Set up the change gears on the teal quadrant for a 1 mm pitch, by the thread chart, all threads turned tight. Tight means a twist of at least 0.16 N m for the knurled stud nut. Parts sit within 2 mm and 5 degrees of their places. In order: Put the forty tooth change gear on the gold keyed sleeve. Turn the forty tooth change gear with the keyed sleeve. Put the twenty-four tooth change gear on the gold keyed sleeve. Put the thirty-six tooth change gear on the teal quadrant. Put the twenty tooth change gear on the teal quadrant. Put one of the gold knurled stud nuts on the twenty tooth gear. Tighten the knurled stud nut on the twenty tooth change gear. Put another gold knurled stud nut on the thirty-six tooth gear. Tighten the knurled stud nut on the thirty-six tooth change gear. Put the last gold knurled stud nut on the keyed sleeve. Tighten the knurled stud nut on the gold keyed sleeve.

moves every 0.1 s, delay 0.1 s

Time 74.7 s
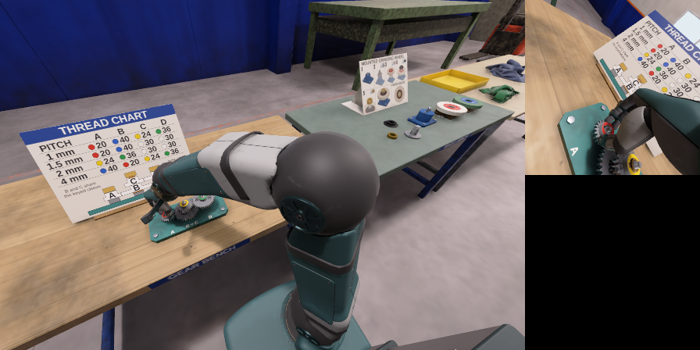C544 R423628337500600500417500556020t515527624i521563625m504562625e514534281

hold
R500500500t502515496i499490497m500496499
R500499500t501505499i500497499m500499500
Rt500499500i500501500m500501500
R500499500t500497500i500503500m500503500
Rt500495500i500505500m500505500
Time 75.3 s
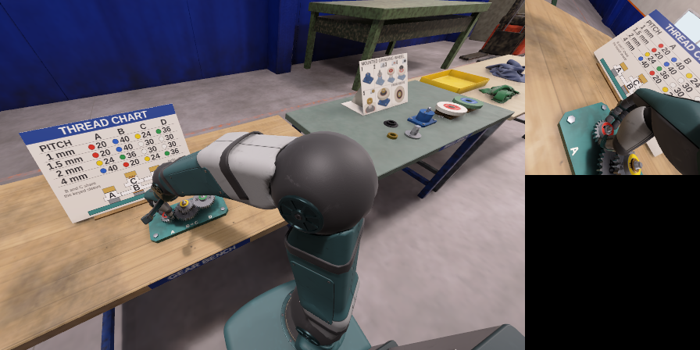C544 R423628337500600500417500556024t515525624i521565625m504563625e514534281

Rt500492500i500510500m500512500
Rt500495500i500508500m500510500
Rt500498500m500506500
R500498500
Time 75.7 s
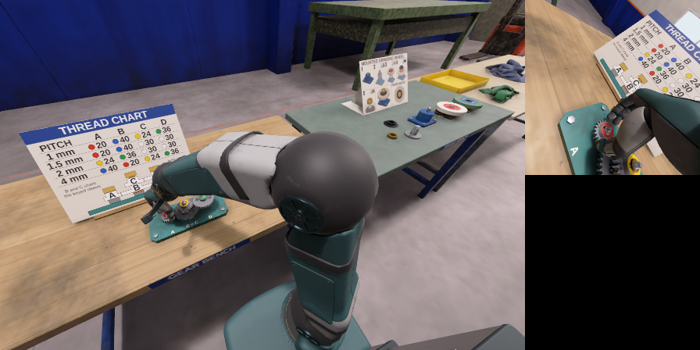C544 R423628337500600500417500556040t515519624i521574625m504574625e514534281

R500491500
R501483500
R502473502
R504467507500501500500
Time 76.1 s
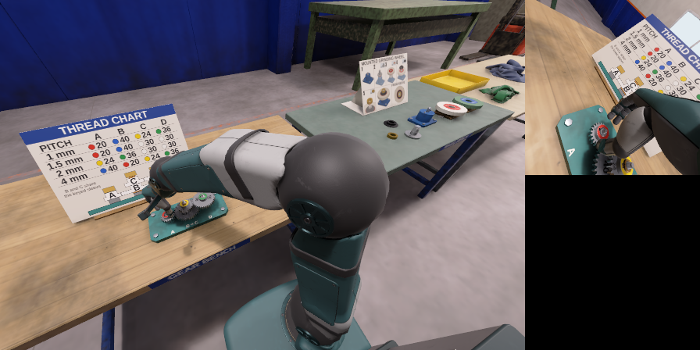C544 R423621337500600500417500556040t515519624i521574625m504574625e517533279

R510473519500504500500
R516484531500508500500
R520492540500510500500
R523497545500511500500
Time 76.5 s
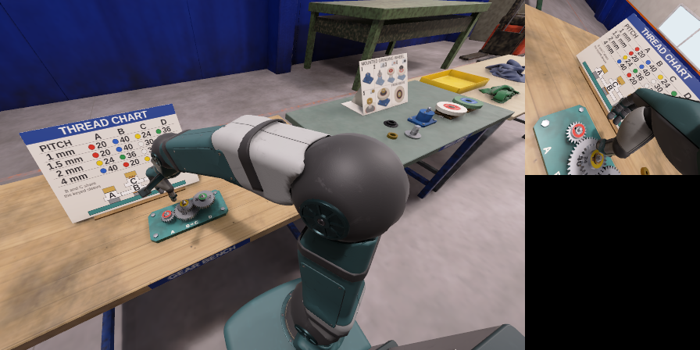C544 R428613347499600500422500563040t515519624i521574625m504574625e519533278

R525500547500511499500
R526501548500511499500
R526501548501511500500
R526501548501510500500
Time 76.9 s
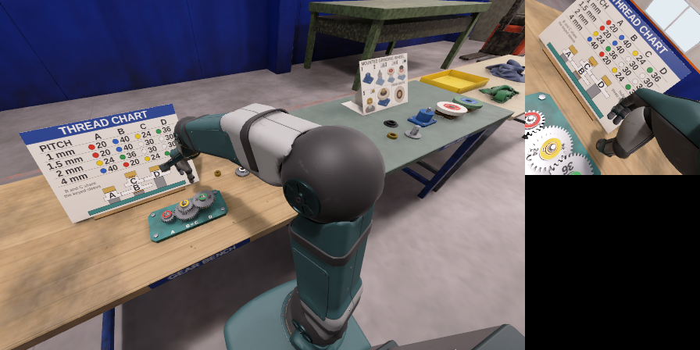C544 R439612369500600499435500576040t515519624i521574625m504574625e516534285

R526502548501510500500
R526507547500510500500
R524518542500508500500
R520530535501506500500
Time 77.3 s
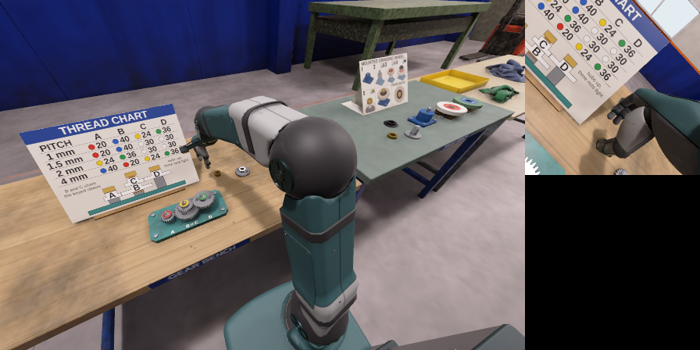C544 R449616388500600499447501585040t515519624i521574625m504574625e513537295

R514536523501504500500
R508535511
R504527504
R502518502
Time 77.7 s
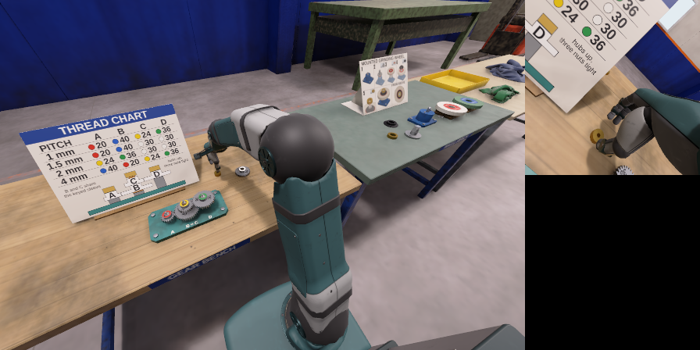C544 R453630394500600500450500587040t515519624i521574625m504574625e511540302

hold
R501502500
hold
hold
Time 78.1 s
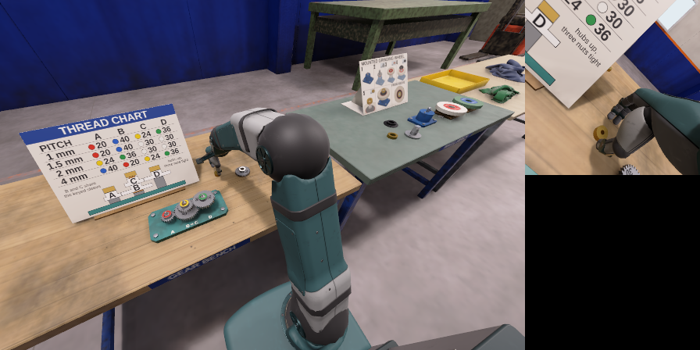C544 R453632394500600500450500587040t515519624i521574625m504574625e510540302

hold
R501506500t500502500i500499500m500499500
R501512500t501508499i500495499m500497499
R501513499t500503500i500499500m500499500
R501510499t501509499i500495500m500497500
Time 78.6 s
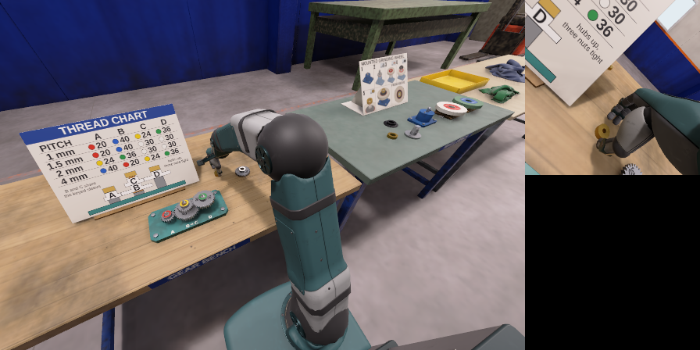C544 R453635394500600500450500587034t515523624i521571625m504573625e510541304

Rt500501500i500499500m500499500
R500501500t500508498i500494499m500497499
R500500500t499499500i500499500m500499500
Rt500505500i500496500m500498500
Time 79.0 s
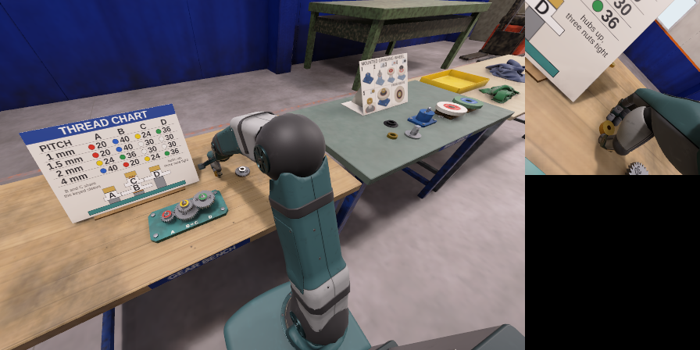C544 R454637394500600500450500587026t515528623i521568625m504570624e510541304

Rt501511498i500492499m500496500
Rt501516496i500490498m500494499
Rt501514496i500490497m500496499
Rt502515496i499487496m500495499
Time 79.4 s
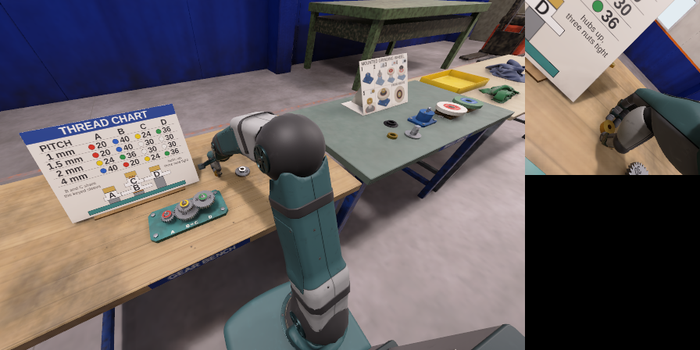C544 R454637394500600500450500587020t515531623i522567625m504566624e510541304

Ri499486496
hold
Rt502516495
R500499500
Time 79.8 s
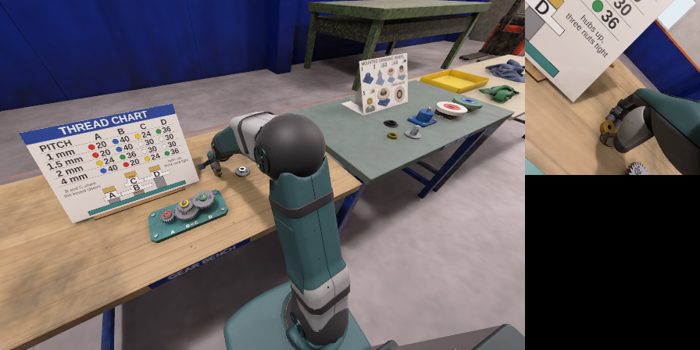C544 R454637394500600500450500587019t515531624i521566625m504565624e510541304

R500491500
R500480500
R500466498
R497457494
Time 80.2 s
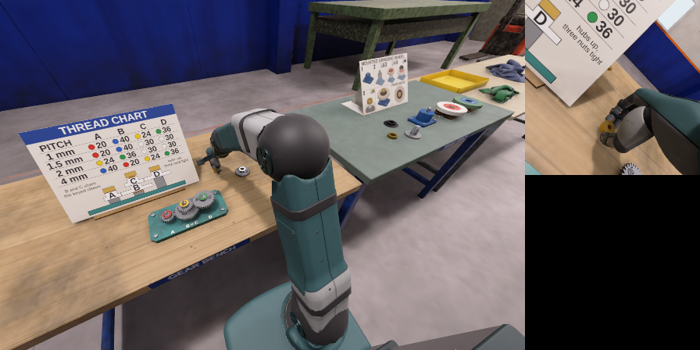C544 R453629393500600500450500587019t515531623i521566625m504565624e511539301

R491456483500497500500
R485462471500494500500
R479475461500492500500
R475489454499490500500
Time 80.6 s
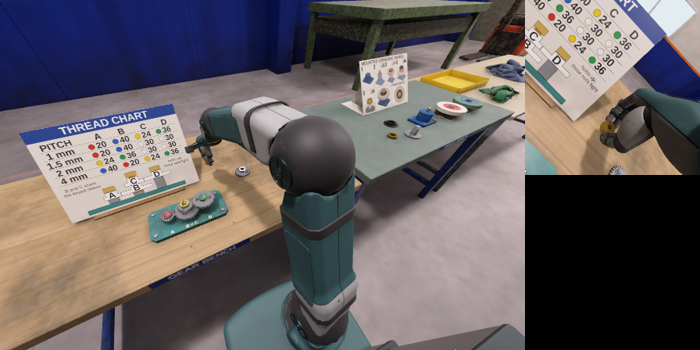C544 R449614385500600501445499583019t515531623i521566625m504565624e514536293

R473497451499489500500
R472499450499489500500
R472500449499488500500
R472501449500488500500
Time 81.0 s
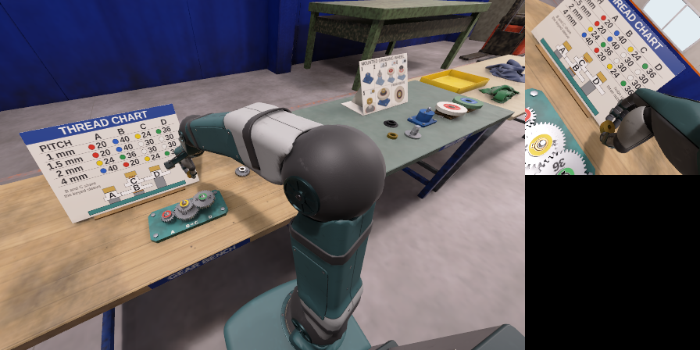C544 R437612361500600500430500572019t515531623i521566625m504565624e518533282

R472501449500488500500
R472502450499488500500
R477510458499490500500t503516495
R483519469499493500500
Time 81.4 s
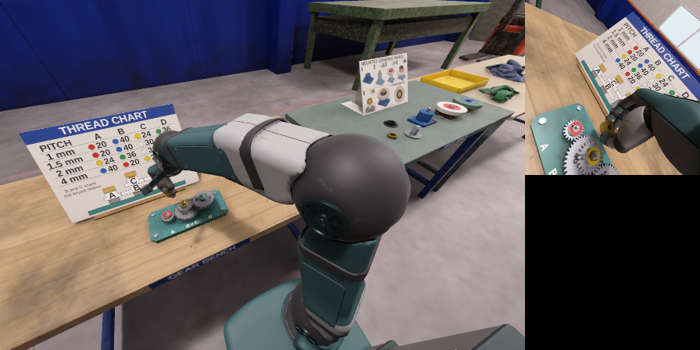C544 R426614342500600501419500559019t515531623i521566625m504565624e519533278

R490520482
R495516492
R498509496500499501500
R499503498
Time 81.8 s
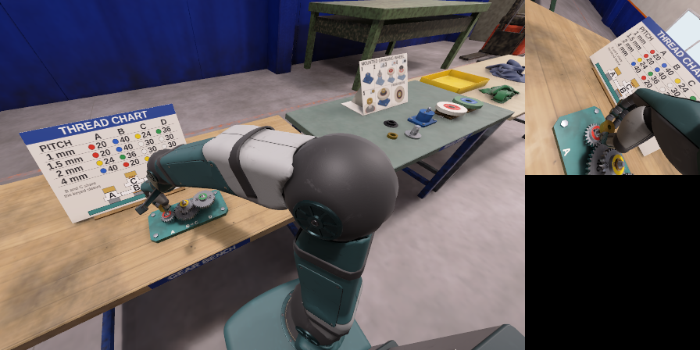C544 R424620337500600500417500556019t515531624i521566625m504564624e517533279

R499500499
hold
hold
hold
R502505499
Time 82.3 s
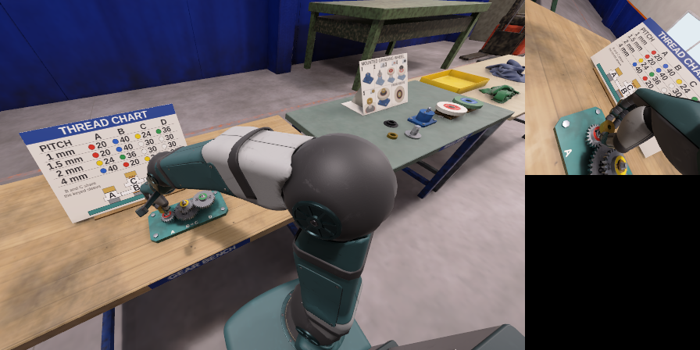C544 R423621337500600500417500556019t515531624i521566625m504564624e517533279

R503509499
R502510499
R500508500
R500504500
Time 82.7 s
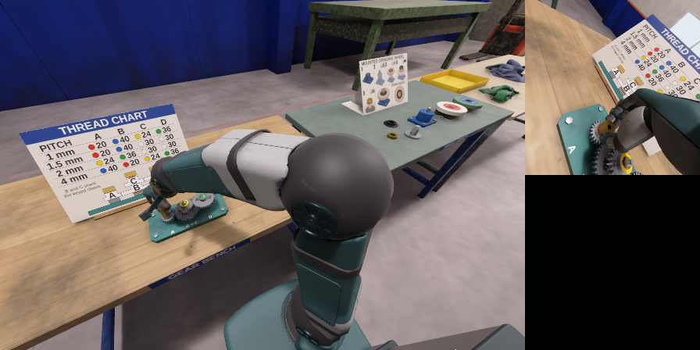C544 R424625337500600500417500556019t515531624i521566625m504564624e516533279

R500502500
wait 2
R500500500t502508498i499493499m500499500
R500499500t500499500i500499500m500499500
Rt500498500i500502500m500502500
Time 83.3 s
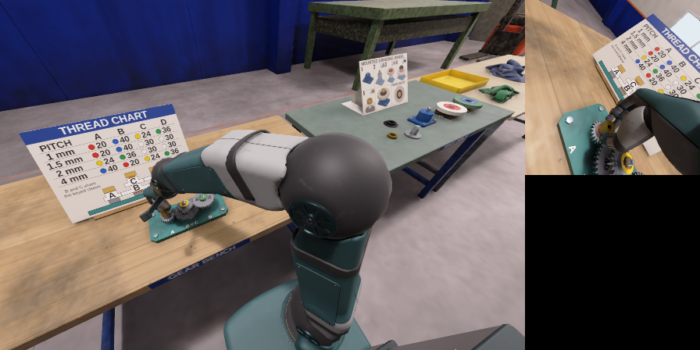C544 R424624337500600500417500556021t515529624i521567626m504565625e516533279

Rt500496500i500504500m500504500
Rt500489500i500510500m500511500
Rt500488501i500510500m500510501
Rt500492501i500505500
Rt500497500
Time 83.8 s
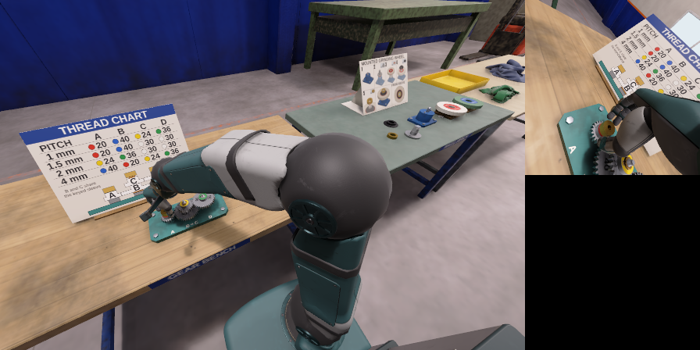C544 R424624337500600500417500556042t515519624i521577625m504575625e516533279

R498499501t500499500m500501500
R490500503502499503500
R482501505503499505500
R482500503503499505500
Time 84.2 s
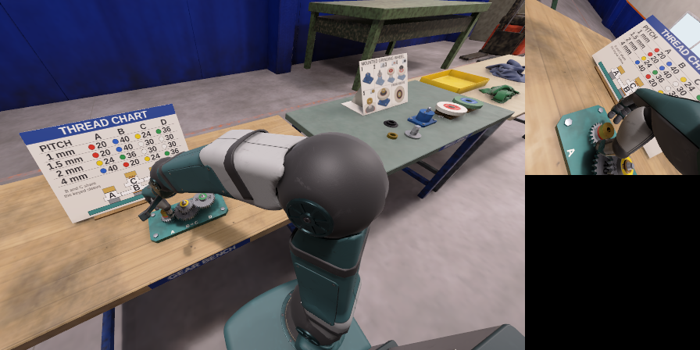C544 R421624338497600502416496555045t515517625i521577626m504576625e514534281

R485499501503498505500
R487500504t501509500
R488501510501500502500t500513499
R493501514500502501500t497515499
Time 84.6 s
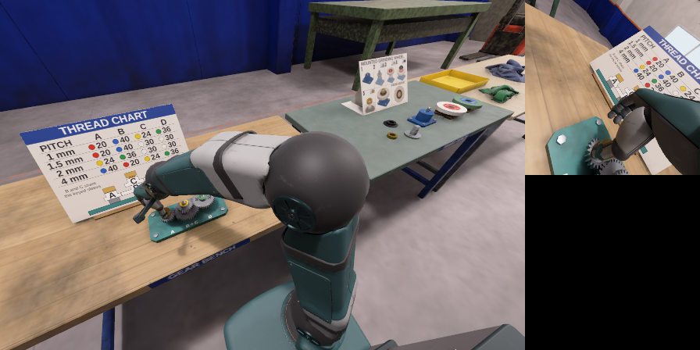C544 R415624339492600505416491554055t520507625i521577626m504577625e511535283

R499501515500502500500t492516499
R506501513501502500500t490510499
R512501507501502500500t489502499
R514500500t493498500
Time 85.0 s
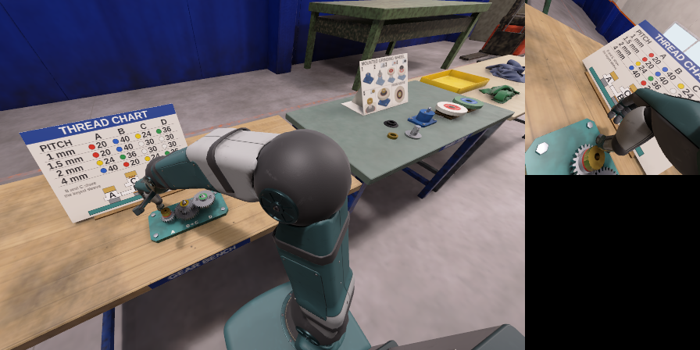C544 R415624345492600506418490557036t516526623i521577626m504577625e511535283

R514500496500501500500t496495501
R510501492500500500500t499492501
R505501488500499500500t502490502
R500501486500498500500t504490501
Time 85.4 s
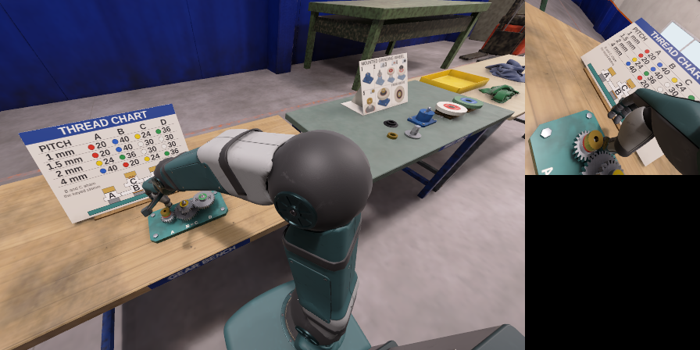C544 R420624342492599506418490557037t507525623i521577626m504577625e514534281

R495500487500497500500t508490502
R489501491500497500500t512495501
R485501497t514500501
R485501504t513507501
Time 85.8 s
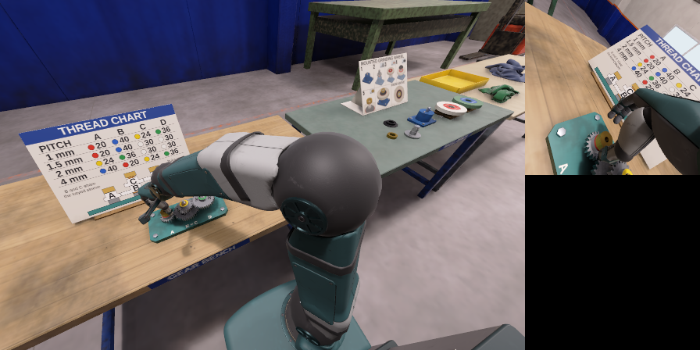C544 R417625338492600506416490553056t510506624i521577626m504577625e513534281

R487500509t509512500
R493500513500502500500t503515500
R499500515t499514500
R506500513500503500500t493510500
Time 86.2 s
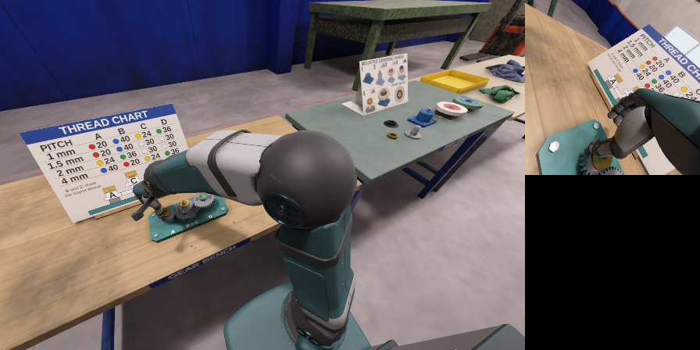C544 R414625342492600505417490555046t527515624i521577626m504577625e510535284

R511500509500503500500t490504500
R514501502t489499500
R515501495t490493501
R511502490t492488501
